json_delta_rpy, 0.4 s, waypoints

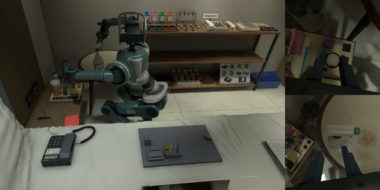R 415 -180 816, 46 -13 -88, -27 -96 0, 35. L 605 40 526, 20 -43 -88, -90 -44 1, 27. Base. Camera -540 1380 1547, 26 -77 -59, -94 -35 4

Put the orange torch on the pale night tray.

{"right": {"position": {"x": 0.3, "y": 0.4, "z": 0.0}}, "left": {"position": {"x": 2.8, "y": 1.4, "z": -12.6}, "grip": 0.22}}
